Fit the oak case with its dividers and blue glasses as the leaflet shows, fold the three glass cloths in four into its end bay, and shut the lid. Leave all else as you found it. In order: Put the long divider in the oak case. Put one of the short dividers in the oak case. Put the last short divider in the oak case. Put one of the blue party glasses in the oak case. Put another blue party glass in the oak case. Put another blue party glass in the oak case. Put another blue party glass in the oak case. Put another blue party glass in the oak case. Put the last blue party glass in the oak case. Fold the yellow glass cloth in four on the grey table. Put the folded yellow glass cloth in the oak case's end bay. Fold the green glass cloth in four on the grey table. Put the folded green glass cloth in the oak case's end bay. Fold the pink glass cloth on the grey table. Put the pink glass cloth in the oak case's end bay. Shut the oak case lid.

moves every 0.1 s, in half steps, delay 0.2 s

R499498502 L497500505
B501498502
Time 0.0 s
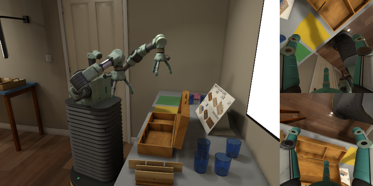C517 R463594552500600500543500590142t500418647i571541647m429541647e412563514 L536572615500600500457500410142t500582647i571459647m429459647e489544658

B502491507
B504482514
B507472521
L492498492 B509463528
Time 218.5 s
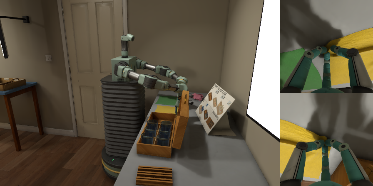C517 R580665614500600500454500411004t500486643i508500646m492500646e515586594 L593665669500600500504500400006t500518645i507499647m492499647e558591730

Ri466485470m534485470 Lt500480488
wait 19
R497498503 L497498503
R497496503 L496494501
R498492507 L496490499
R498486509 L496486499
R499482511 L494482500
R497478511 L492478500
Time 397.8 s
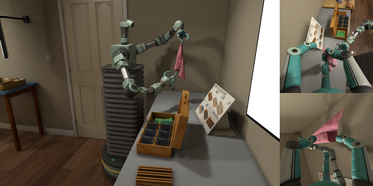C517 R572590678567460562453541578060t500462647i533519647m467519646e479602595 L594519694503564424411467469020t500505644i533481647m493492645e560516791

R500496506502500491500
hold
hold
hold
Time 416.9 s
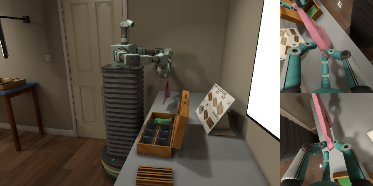C517 R548592656514576563550549429017t500495644i507507645m471517647e485543574 L561592711485576437407511535019t500505644i533481647m494492644e552553816

hold
hold
hold
hold
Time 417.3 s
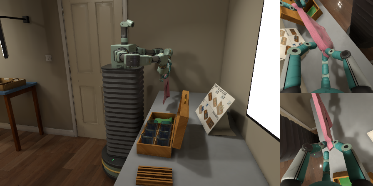C517 R548592656514576563550549429017t500495644i507507645m471517647e485543574 L561592711485576437407511535019t500505644i533481647m494492644e552553816

hold
hold
R502498499498500499500 L501498502502488508500
R506498498496500499500 L504498501505478517500
R514498498494500500500 L512498499505468526500
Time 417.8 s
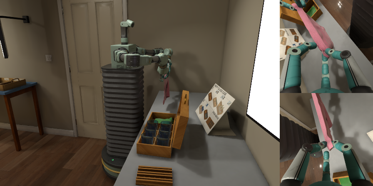C517 R548592656514576563550549429017t500495644i507507645m471517647e485543574 L561592711485577437407511535019t500505644i533481647m494492644e552553816

R522496496494500502500 L524498495506464529500
R540496493494500502500 L540498493507462531500
R557496488494500502500 L557498490507462531500
R586498482494500502500 L585496486506462529500
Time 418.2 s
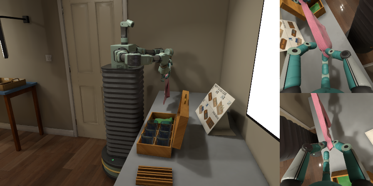C517 R551592655514578561550547427017t500495644i507507645m471517647e488542576 L564592711486576437402496517019t500505644i533481647m494492644e553554815

R609498475494500502500 L609496480506464529500e532492445
R625498471494500502500 L627496479508464529500e539486431
R633496469 L634498475508464529500
R634496468494502500500 L636496474508462529500
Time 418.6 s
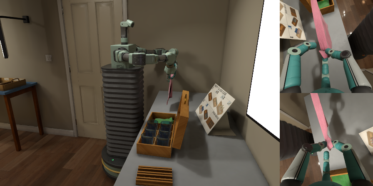C517 R564592652513580559549546426017t500495644i507507645m471517647e495542579 L577592708485576437402481500019t500505644i533481647m494492644e556554810

R627496470 L628498476506464527500
R590496481 L591496485505472519500
R549496490498500499500 L550496492
R516496498498500499500
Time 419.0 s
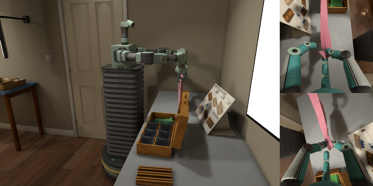C517 R586592646513581557549545425017t500495644i507507645m471517647e509541588 L598592704485577438408465480019t500505644i533481647m494492644e562551798

hold
hold
hold
L499498502
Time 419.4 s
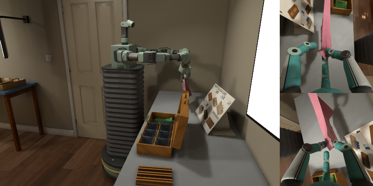C517 R590592646513582556549544425017t500495644i507507645m471517647e514540592 L602591703486577438410463475019t500505644i533481647m494492644e563550793

hold
hold
hold
hold
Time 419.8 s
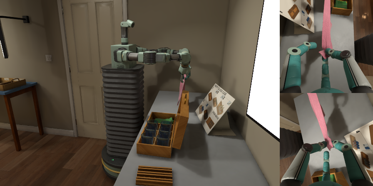C517 R590592646513582556549544424017t500495644i507507645m471517647e514541592 L603592703486577438410463475019t500505644i533481647m494492644e563551793

hold
hold
hold
hold
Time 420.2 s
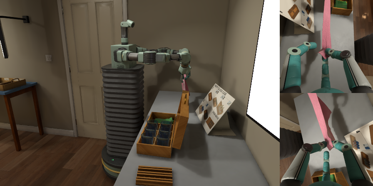C517 R590592646513582556549544424017t500495644i507507645m471517647e514541592 L602591703486577438410463475019t500505644i533481647m494492644e563551793

hold
hold
hold
hold
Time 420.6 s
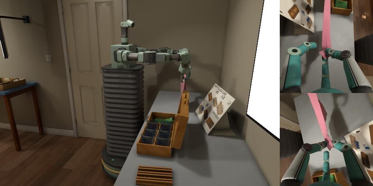C517 R590592646513582556549544424017t500495644i507507645m471517647e514541592 L603592703486577438410463475019t500505644i533481647m494492644e563551793

hold
hold
hold
hold
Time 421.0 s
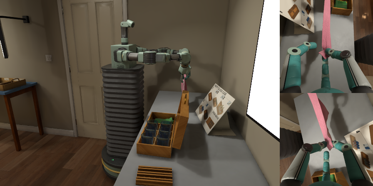C517 R590592646513582556549544424017t500495644i507507645m471517647e514541592 L603592703486577438410463475019t500505644i533481647m494492644e563551793

hold
hold
hold
hold
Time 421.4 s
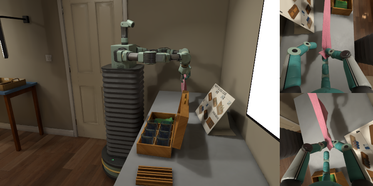C517 R590592646513582556549544424017t500495644i507507645m471517647e514541592 L603592703486577438410463475019t500505644i533481647m494492644e563551793

hold
hold
hold
hold
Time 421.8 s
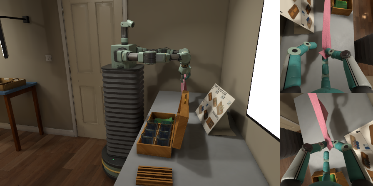C517 R590592646513582556549544424017t500495644i507507645m471517647e514541592 L603592703486577438410463475019t500505644i533481647m494492644e563551793

hold
hold
hold
hold
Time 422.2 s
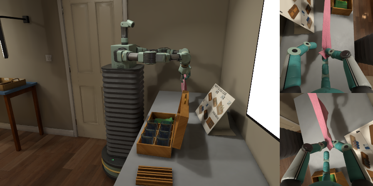C517 R590592646513582556549544424017t500495644i507507645m471517647e514541592 L603592703486577438410463475019t500505644i533481647m494492644e563551793

hold
hold
hold
hold
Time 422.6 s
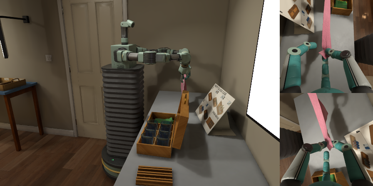C517 R590592646513582556549544424017t500495644i507507645m471517647e514541592 L603592703486577438410463475019t500505644i533481647m494492644e563551793

hold
hold
R496502499 L496502501500502500500
R494508500498500501500 L494510502501502498500
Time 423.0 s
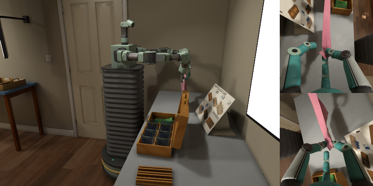C517 R590592646513582556549544424017t500495644i507507645m471517647e514541592 L603592703486577438410463475019t500505644i533481647m494492644e563551793

R492522500496500501500 L492522502503504495500
R488534501494500502500 L490534503506506492500
R484546502494500502500 L485546506508508492500
R478554504492500502500 L481554505510510491500
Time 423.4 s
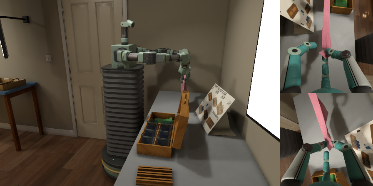C517 R589595645513583555549543424017t500495644i507507645m471517647e514542592 L602594703486578439409465476019t500505644i533481647m494492644e563552793

R470554504e492518494 L473556508508508492500
R464552506 L465552508507506494500
R455546509 L455546511
R449544512498500499500 L449544512501502498500
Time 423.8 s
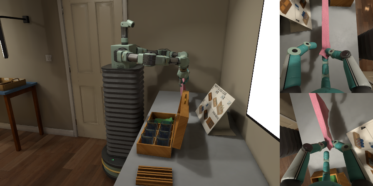C517 R586602646512585552548541423017t500495644i507507645m471517647e513544591 L600602704487581443407470479019t500505644i533481647m494492644e563554793

R445540511 L446540515
R446540513 L446540513
R445540511 L446540513
R446540513 L446540513
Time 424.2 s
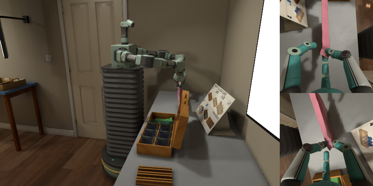C517 R579610647512585551548540422017t500495644i507507645m471517647e509547588 L592610705488582444406472479019t500505644i533481647m494492644e561558797

R443538512 L444538514
R443538512 L444538514
R441536512 L442538514
R441538512 L442538514
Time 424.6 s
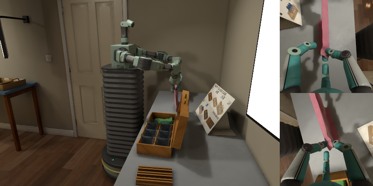C517 R570617650512585551548540422017t500495644i507507645m471517647e503551584 L583617708488582444406472479019t500505644i533481647m494492644e557563804

R441536512 L442538514
R443536512 L442536514
R444536514 L444536514
R444536514 L443536512
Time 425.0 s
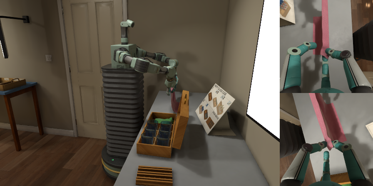C517 R562623651512585551548540422017t500495644i507507645m471517647e500553582 L575623709488582444406472479019t500505644i533481647m494492644e555566807

R442538514 L444538514
R443536512 L444538514
R445534511 L446534513
R453530509 L451530512
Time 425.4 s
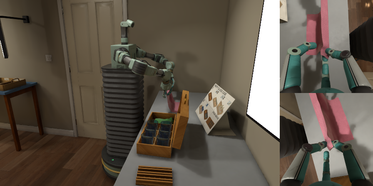C517 R552630654512585551548540422017t500495644i507507645m471517647e494557580 L566630712488582444406472479019t500505644i533481647m494492644e551570811

R463522508 L463522508
R474516505 L473516506
R485508504
hold
